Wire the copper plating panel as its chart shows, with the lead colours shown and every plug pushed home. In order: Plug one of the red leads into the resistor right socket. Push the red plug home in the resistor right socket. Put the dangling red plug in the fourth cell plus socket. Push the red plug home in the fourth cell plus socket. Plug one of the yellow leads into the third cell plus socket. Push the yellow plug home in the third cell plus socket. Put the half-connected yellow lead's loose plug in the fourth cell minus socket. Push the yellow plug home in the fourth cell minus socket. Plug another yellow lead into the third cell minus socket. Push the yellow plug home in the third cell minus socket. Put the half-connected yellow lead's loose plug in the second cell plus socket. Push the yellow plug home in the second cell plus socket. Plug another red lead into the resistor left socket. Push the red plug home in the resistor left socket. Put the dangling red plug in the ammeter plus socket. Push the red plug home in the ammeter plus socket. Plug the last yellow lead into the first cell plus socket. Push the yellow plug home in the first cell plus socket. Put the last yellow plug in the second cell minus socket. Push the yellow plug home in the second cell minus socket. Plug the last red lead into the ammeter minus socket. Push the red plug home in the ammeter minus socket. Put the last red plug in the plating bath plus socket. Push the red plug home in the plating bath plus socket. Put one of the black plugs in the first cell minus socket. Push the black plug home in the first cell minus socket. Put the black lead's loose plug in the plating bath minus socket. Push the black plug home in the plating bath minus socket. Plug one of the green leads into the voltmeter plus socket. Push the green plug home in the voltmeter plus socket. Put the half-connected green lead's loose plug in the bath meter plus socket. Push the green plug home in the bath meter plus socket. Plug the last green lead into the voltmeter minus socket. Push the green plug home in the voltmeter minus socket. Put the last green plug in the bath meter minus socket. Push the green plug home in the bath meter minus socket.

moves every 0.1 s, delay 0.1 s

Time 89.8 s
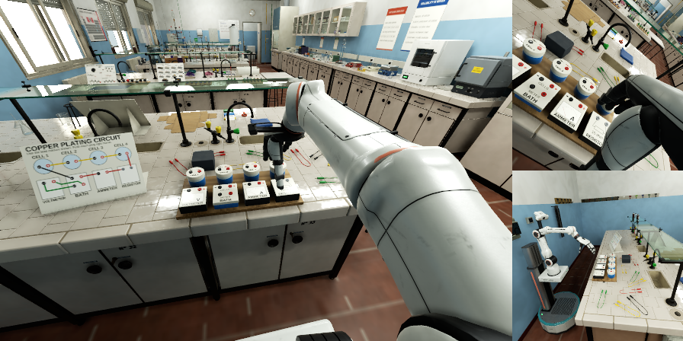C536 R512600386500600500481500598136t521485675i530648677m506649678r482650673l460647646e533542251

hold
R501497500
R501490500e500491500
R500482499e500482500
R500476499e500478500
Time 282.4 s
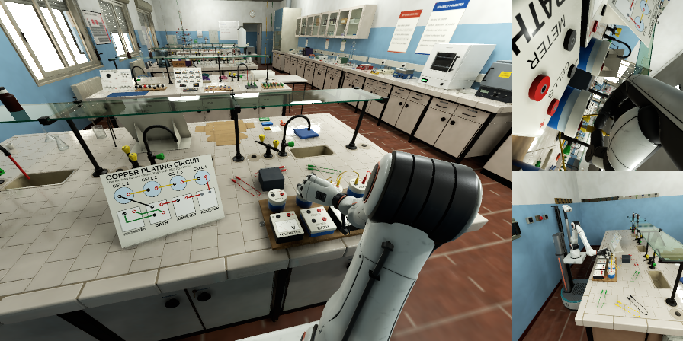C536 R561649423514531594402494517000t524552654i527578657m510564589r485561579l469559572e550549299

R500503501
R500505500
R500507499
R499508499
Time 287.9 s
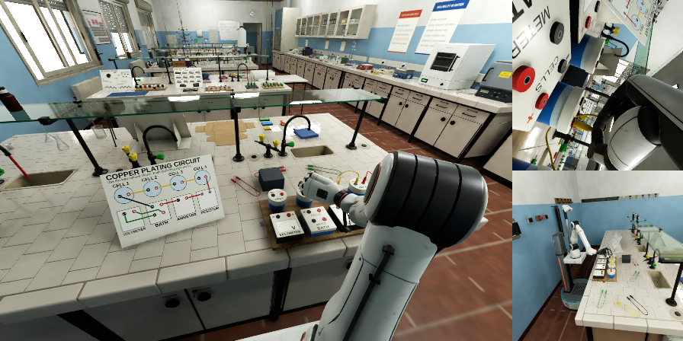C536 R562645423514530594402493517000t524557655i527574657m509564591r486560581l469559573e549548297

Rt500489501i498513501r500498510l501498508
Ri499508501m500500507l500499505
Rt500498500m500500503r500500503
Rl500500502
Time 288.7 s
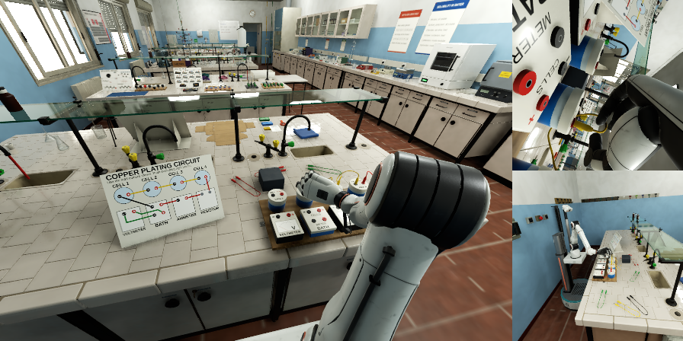C536 R561645420514530594402493517006t525547654i525587656m509562605r486557594l470556585e549547295

R495489466500500499500
R491480457501498497500
R488472455502495493500
R488471471504490484500
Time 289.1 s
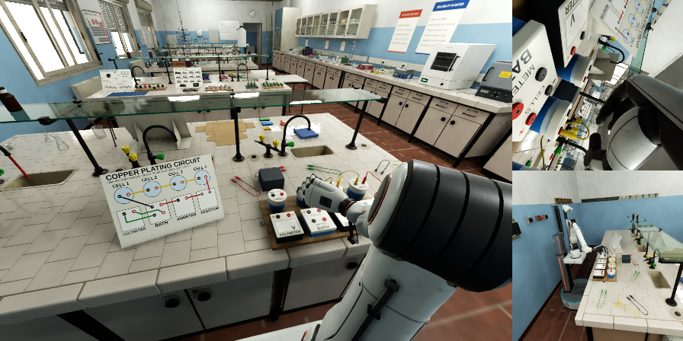C536 R558636403513527595401498514006t525547654i525587656m509562605r486557594l470556585e540542279

R489476492506485476500
R490484506507482472500
R491488510508481471500
R492490510509481471500
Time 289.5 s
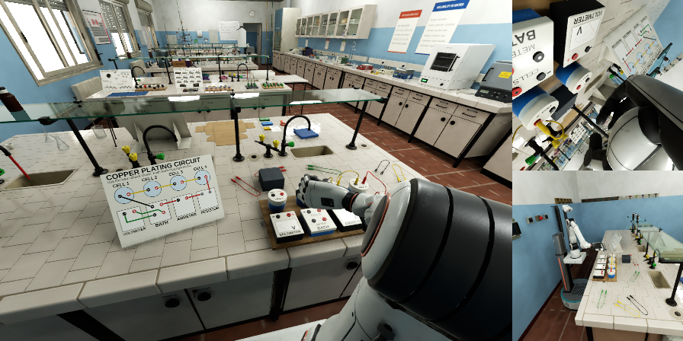C536 R553628403496514599407537491006t525547654i525587656m509562605r486557594l470556585e536541274

R492490510509481472500
R492490510510481473500
R492489510510480472500
R492489510510480473500
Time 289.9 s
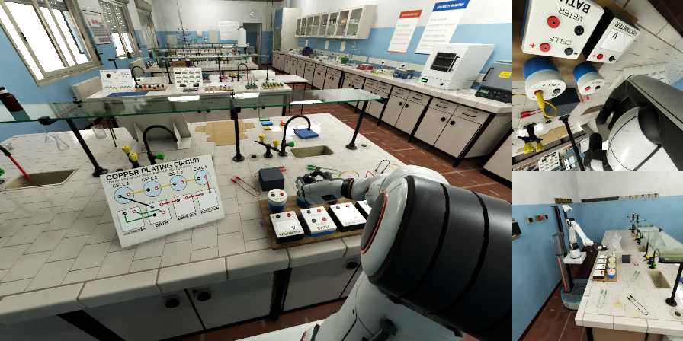C536 R547622407467505594442578475006t525547654i525587656m509562605r486557594l470556585e537541275

R492488511511480473500
R492488511511481474500
R492488511510480474500
R492488511510480474500
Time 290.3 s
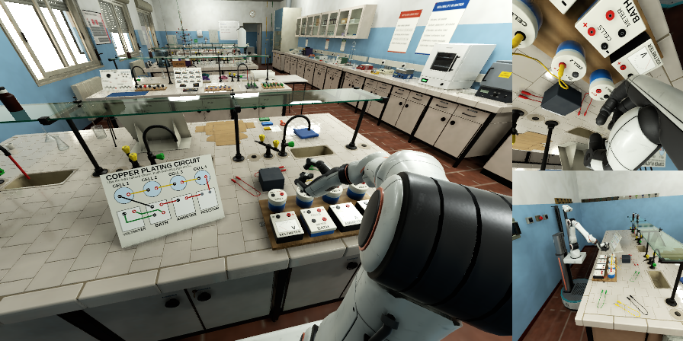C536 R542618412441509580486597479006t525547654i525587656m509562605r486557594l470556585e537541277

R492489512511480474500
R491491512511479474500
R490492513511479474500
R490495512511479475500
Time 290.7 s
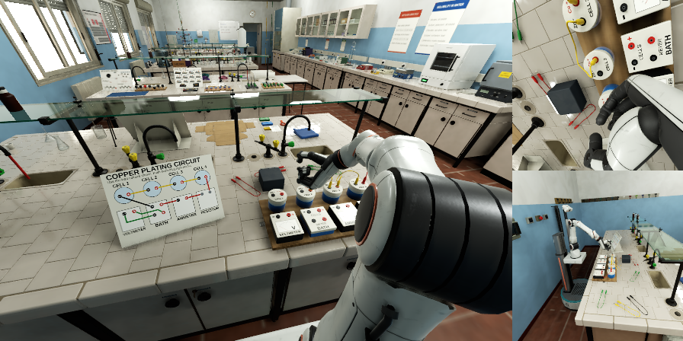C536 R538615416425521563524597496006t525547654i525587656m509562605r486557594l470556585e537542280

R490497512511479475500
R490497512511479476500
R489496512511478476500
R488497511511478476500
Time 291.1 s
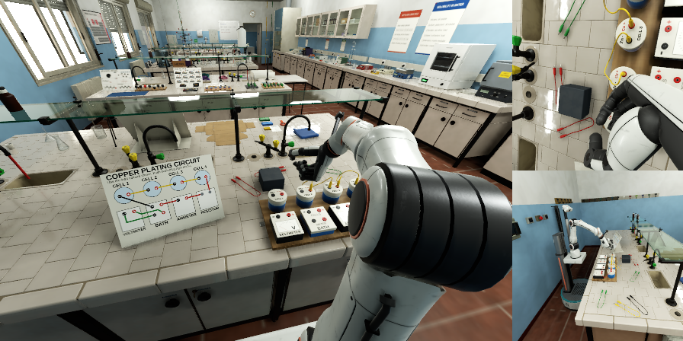C536 R532615421419545538557577530006t525547654i525587656m509562605r486557594l470556585e537542284

R488497511511478476500
R487497511511478476500
R486497511511477476500
R486497511510477476500
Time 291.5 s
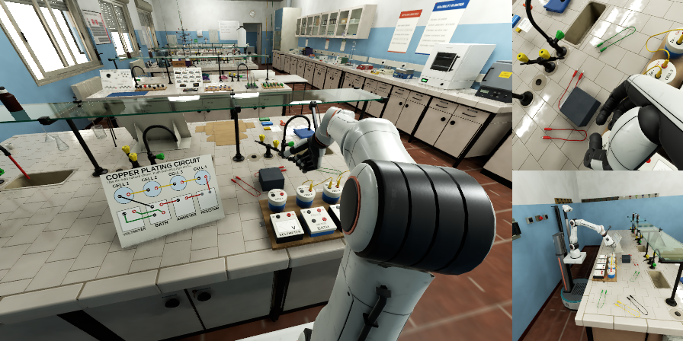C536 R528616424428566521564550559006t525547654i525587656m509562605r486557594l470556585e535543286

R486497510510478477500
R486497509511479478500
R487498508510480479500
R488498506508483481500
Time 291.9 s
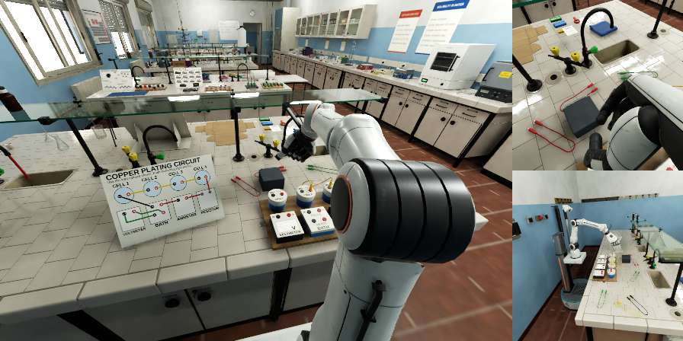C536 R523616429450586511551519584006t525547654i525587656m509562605r486557594l470556585e533543288

R490499505507486485500
R492498503506489489500
R495498502505492492500
R497498501503496496500
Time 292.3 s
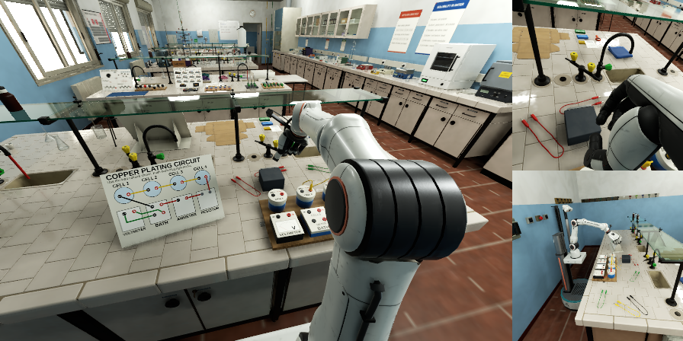C536 R520616431466593511536502593006t525547654i525587656m509562605r486557594l470556585e532543288

R499499499501499499500
hold
hold
hold
hold
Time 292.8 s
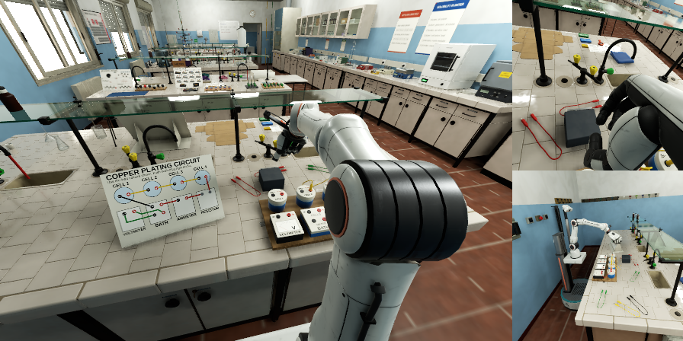C536 R520616431466593512536501593006t525547654i525587656m509562605r486557594l470556585e532543287

R501499499
hold
R501499499
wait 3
B502494500
B504484500
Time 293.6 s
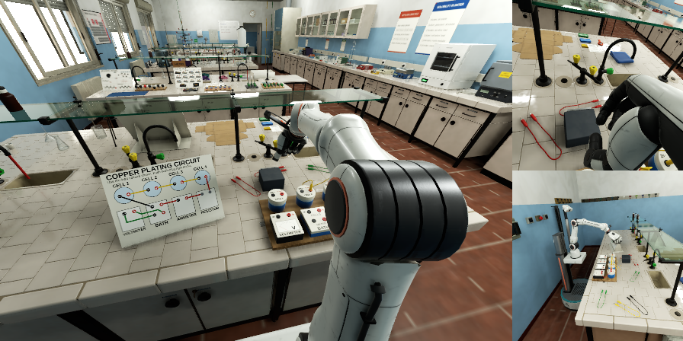C536 R520616431466593512536501593006t525547654i525587656m509562605r486557594l470556585e532543287

R503500500 B507473500
B510463500
B513454500
B515447501
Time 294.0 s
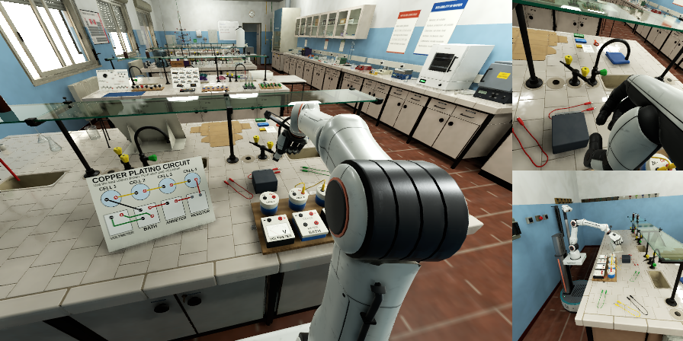C536 R520616431466593512536501593006t525547654i525587656m509562605r486557594l470556585e533543288

B516442501
B517438500
B517437500
B517438500
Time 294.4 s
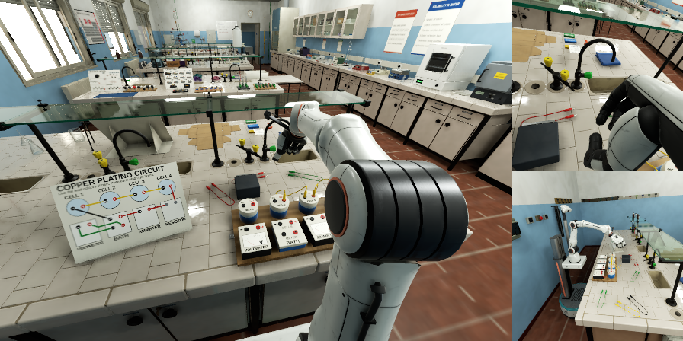C536 R520616431466593512536501593006t525547654i525587656m509562605r486557594l470556585e532543287

B516442500
B514447500
R499499498 B512454500
B510463500
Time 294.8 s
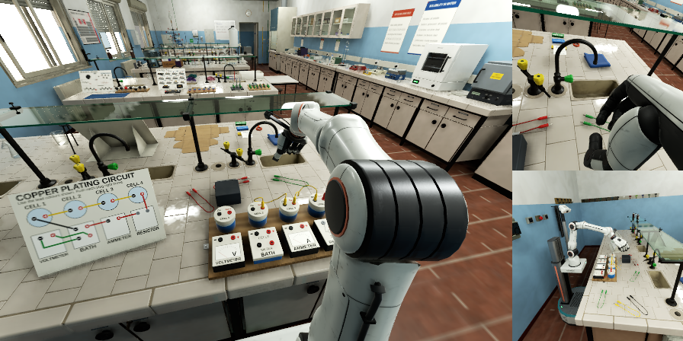C536 R520616431466593511535502593006t525547654i525587656m509562605r486557594l470556585e532543287

B508473501
B505483501
hold
hold
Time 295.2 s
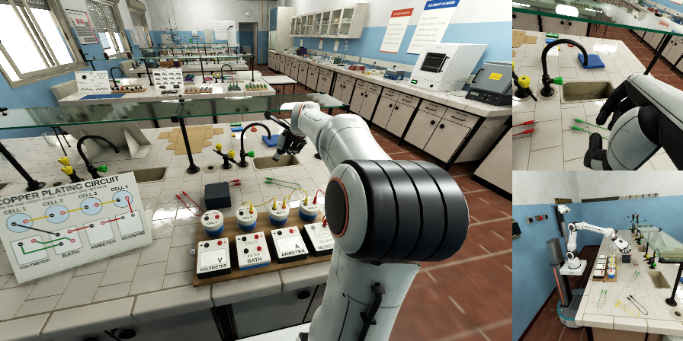C536 R520616431466593511535502594006t525547654i525587656m509562605r486557594l470556585e531543287

hold
hold
hold
hold
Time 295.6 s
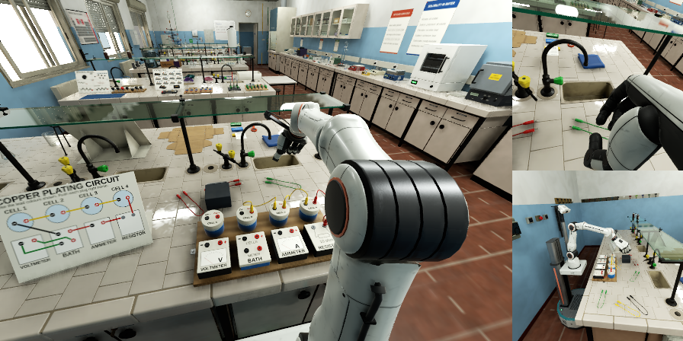C536 R520616431466593512536501593006t525547654i525587656m509562605r486557594l470556585e532543287

hold
R494508504501497500500
R487517510501493500500
R482526515501490500500
R479529518503488500500
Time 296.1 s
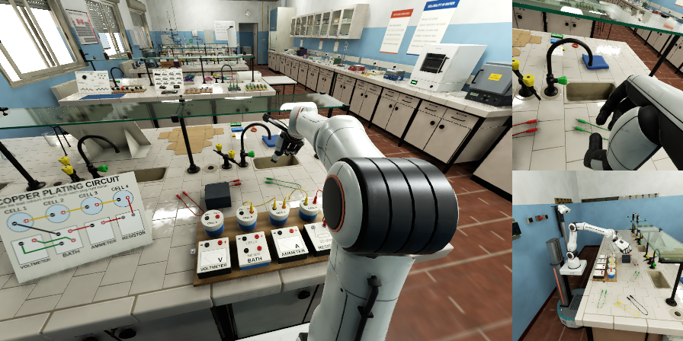C536 R516621434466593510529501596006t525547654i525587656m509562605r486557594l470556585e532545293

R476534520504487500500
R474538522504486501500
R474540523504486501500
R474539524505486501500
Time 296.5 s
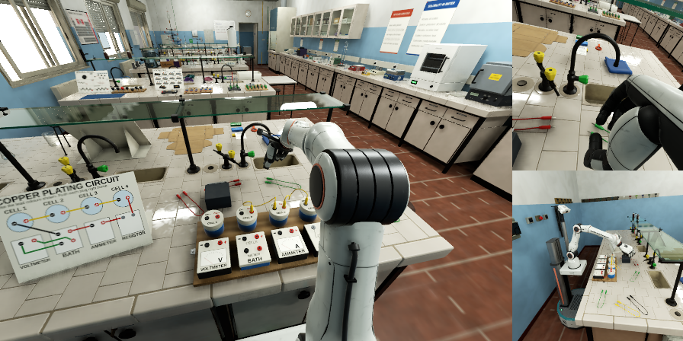C536 R504639444465593505506496600006t525547654i525587656m509562605r486557594l470556585e531551308

R474538523505486501500
R474538523505486500500
R474538524505486501500
R474536523504486501500
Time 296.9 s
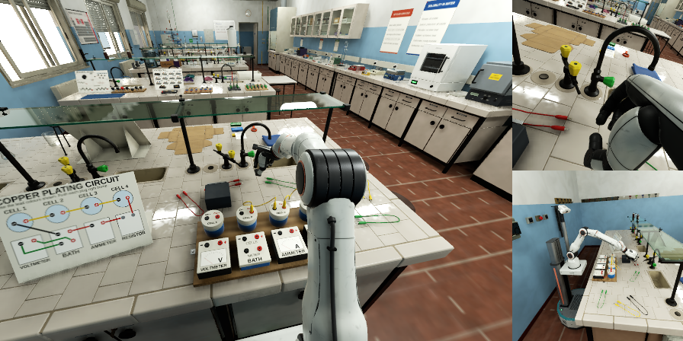C536 R494654453465593502486492599006t525547654i525587656m509562605r486557594l470556585e529562325

R478531519504488501500
R481525515504491501500
R486520511504493502500
R489515509503495502500
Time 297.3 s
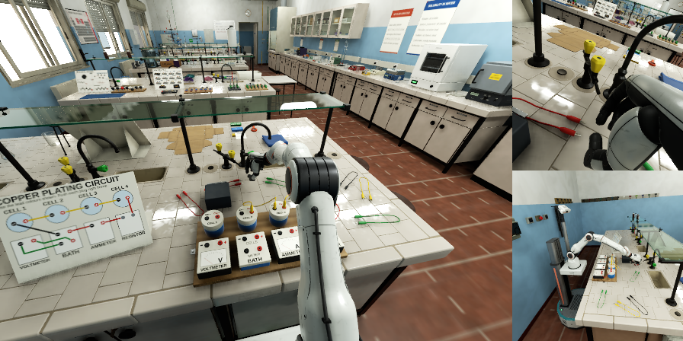C536 R484668460464593500469488594006t525547654i525587656m509562605r486557594l470556585e528574336

R494508505502498501500
hold
hold
hold
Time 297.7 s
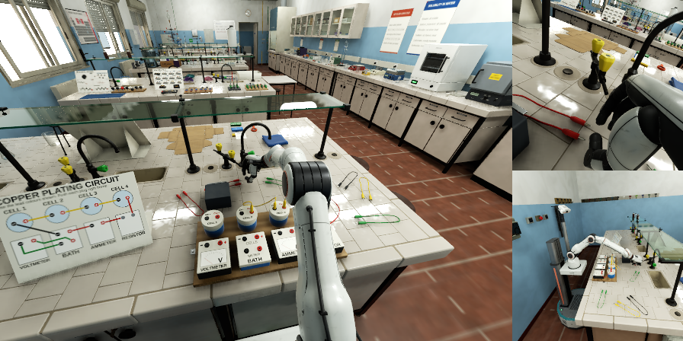C536 R482671462463593500466486593006t525547654i525587656m509562605r486557594l470556585e527576338

hold
hold
R491507496
R481515493500500501500
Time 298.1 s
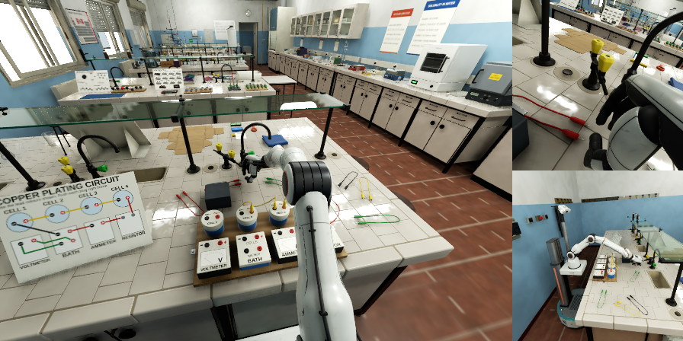C536 R481672462463593500466486593006t525547654i525587656m509562605r486557594l470556585e527576338

R478520492
R483518493500501501500
R488515495
R493510496
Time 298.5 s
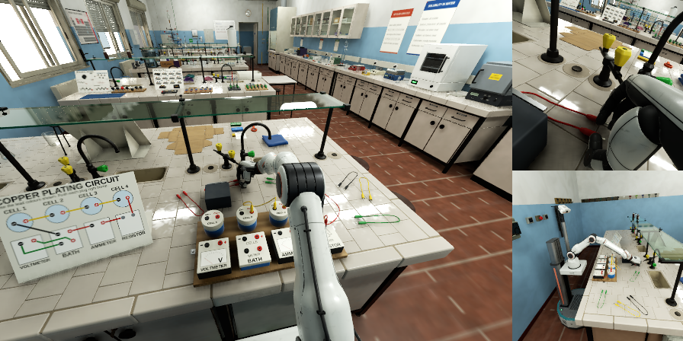C536 R472681459462593500467486593006t525547654i525587656m509562605r486557594l470556585e523578339

R497504497
hold
Rt500499501
hold
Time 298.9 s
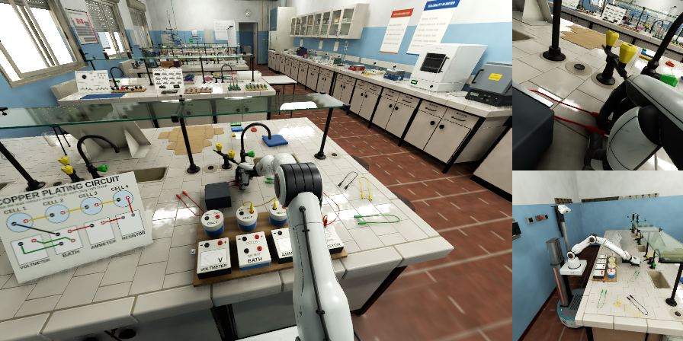C536 R472682459462593500467486593005t525547654i525587656m509562605r486557594l470556585e523578339

hold
Rt500501501i500498500
Rt500504501i500495500
hold
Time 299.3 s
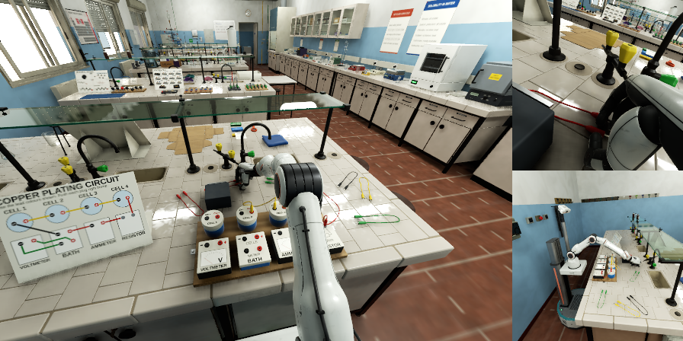C536 R472682459462593500467486593003t525549654i525585657m509562605r486557594l470556585e523578339

Rt499503500i500495500
Rt499503500i500495500
Ri500495500
Rt500503501i501495500
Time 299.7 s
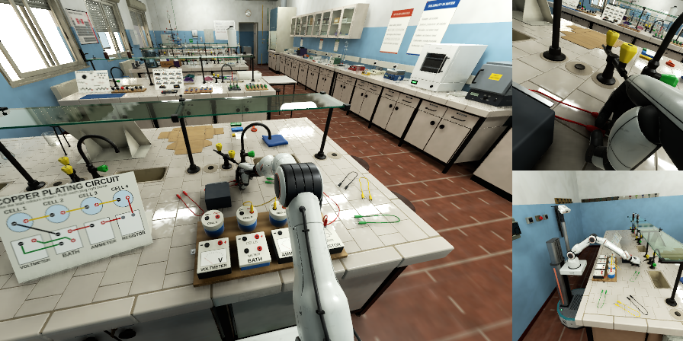C536 R472682459462593500467486593000t525553655i526580657m509561605r486557594l470556585e523578339

Rt500500499i500498498l500500499
Rt500502498i501497497m500500497r500500497l501500497
Rm500500496r500500496l501500496
Rt500505498i501494498m500500495r500500496
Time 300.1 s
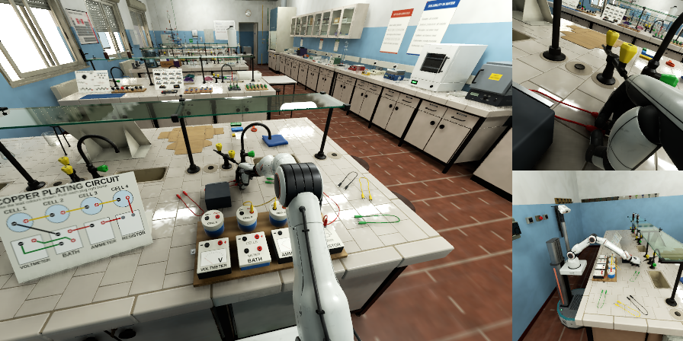C536 R472682459462593500467486593000t525553654i526579656m509562602r486557591l470556582e523578339

Rt501506498m500500495r500500496l501501496
Rt500504499i500496499m500500496r500500496
Rt500505498m500500496r500501496l500501497
Rt500506498i501495498m500500496r500501496l500501497
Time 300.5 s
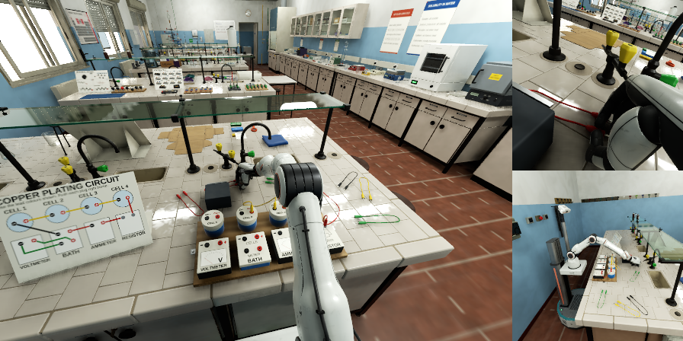C536 R472682459462593500467486593000t525553654i526579657m509562596r486557586l470557577e523578339

R501499499m500500496r500501496l500501497
R504497498500498500500t501505498m500500496r499501496l500501497
R507494497500495500500i501496498m500501497l500501497
R512489496501491500500i501495498m500501497r499502498l500501498
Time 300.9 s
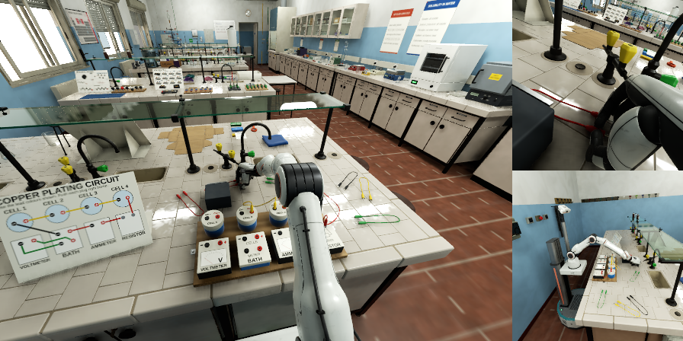C536 R473681458462593499464486592000t525553655i526579657m509562591r486558581l469559574e524578339

R517485493501487500500m500502498
R523482490500484500500r500502499
R527481489500482500500t501506497r500502499
R529485488499480500500t501507497i501494497
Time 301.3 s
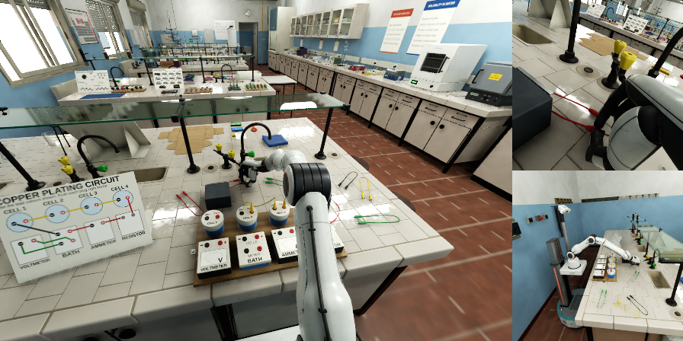C536 R484673454464593491441485579000t525553655i526578657m509564589r486561580l469559573e530579340

R529492487499480500500t501508496i501493496
R529502487498480500500t501509496i501492496
R530510487498480500500t501510495
R530517487498481500500
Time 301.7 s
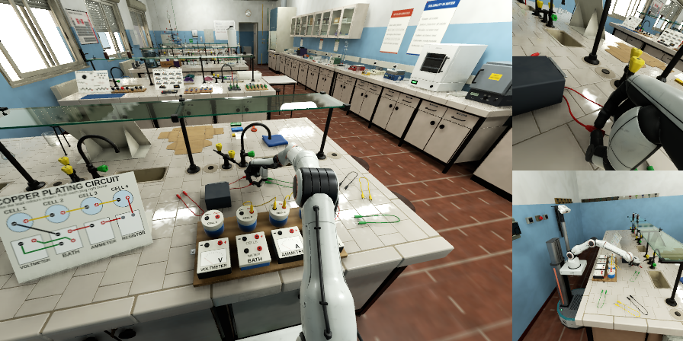C536 R497675448469593481420485558000t525553655i526578657m509564589r486561580l469559573e537588345

R528519488497482501500
R523517489497486501500
R516513491498490501500
R508505494
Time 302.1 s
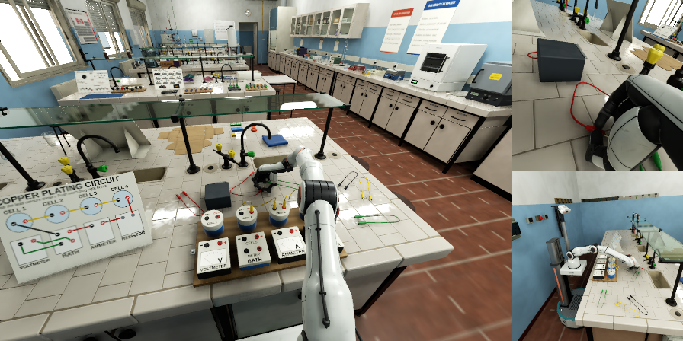C536 R505681444472593475411485544000t525553655i526578657m509564589r486561580l469559573e542603351

hold
Rt501508496i501493496l500500499
Rt501505497i501495498m500500499r500501499
Ri501496498r500500499
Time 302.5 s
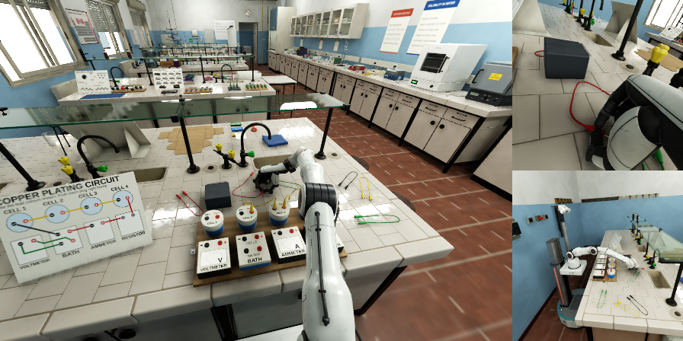C536 R506681444472592474411485543000t525553655i526578657m509564589r486561580l469559572e542604351

Rm500500501l501500501
Rt500502499i500498499m500500501l500500501
Rt499500500i499500500l500500501
Rt500499500i500501500l500500499
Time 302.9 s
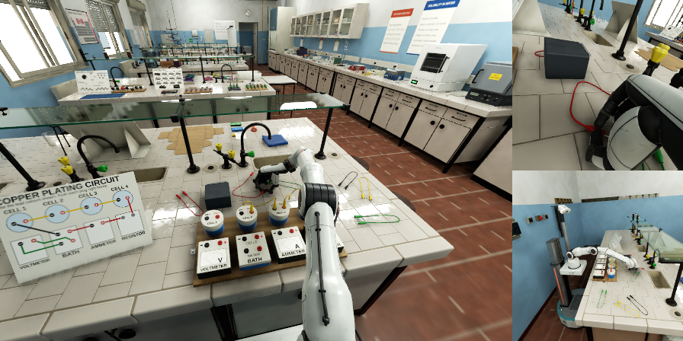C536 R505681444472592474411486543000t525553655i526579657m509564590r486561579l468559573e542604351

Rt500498500i500502500
Rt500497500i500502500
Rt500497500i499503500
Rt500490502i499509500m500499505r500499502l501499502
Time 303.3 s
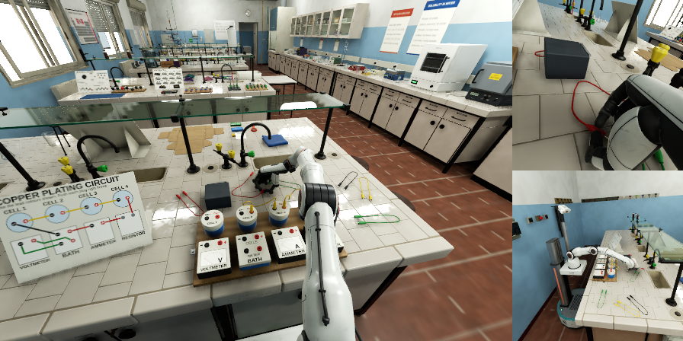C536 R506681444472592474411486543002t525550654i525582657m509564590r486561579l468559572e542604351

Rt500489502m500498510r500497508l501497507
R500500499t499489501m500498511r500498507l501498505
Rm499500508r500497506l501498508
Rm499500505r500499507
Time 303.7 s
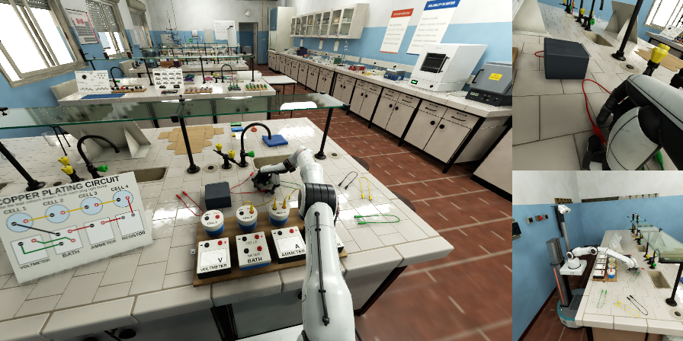C536 R505681444473592473411486543013t525541654i525590657m509562602r486557588l469556580e542604351

Rm500500503r500499506l501499505
R500497499t499497501m500500502r500500503
R500492499500501499500m500500502r500500502l501500502
R500483499500503498500t499500500
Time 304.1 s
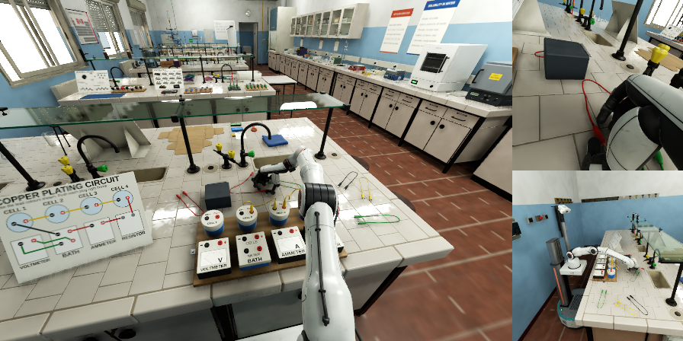C536 R505680444473593473411487543016t524538655i525590657m509562605r486557593l470555584e542603351

R500474499501506496500t500505500
R500471499501510493500
R501472498501515491500
R502474497501519489500t500502500
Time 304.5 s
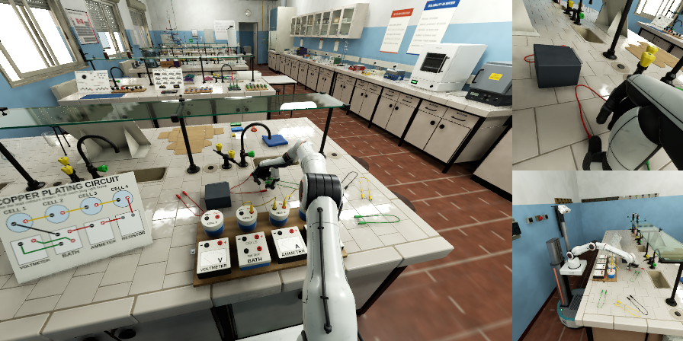C536 R506669444478595477418494557011t524543655i525590657m509561605r486557594l470555585e540586344

R504475497502522487500
R503477497502523486500
R503480497502522487500
R503481498502520488500
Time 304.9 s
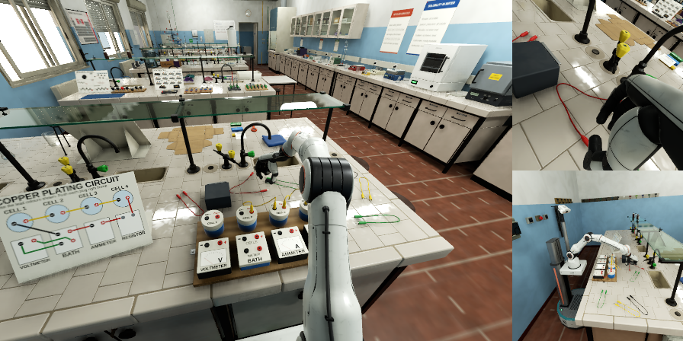C536 R508660444489598484442507581010t524544655i525590657m509561605r486557594l470555585e534567330

R503482499502519488500
R502482499502518488500
R501483499502517489500
R501483499502516489500
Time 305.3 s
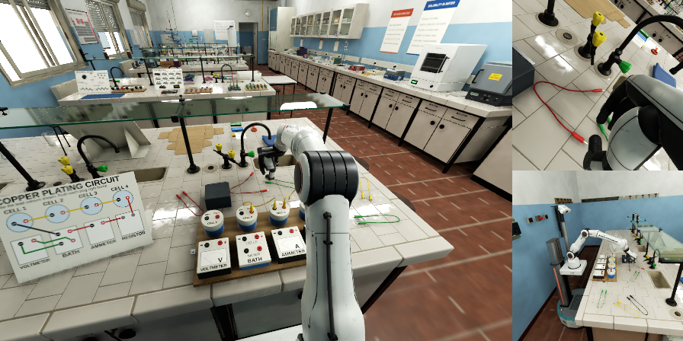C536 R510653444501599488468512594010t524544655i525590657m509561605r486557594l470555585e529559321

R502484500502517489500
R502484500501518489500
R502483500501519488500
R503482501501520486500
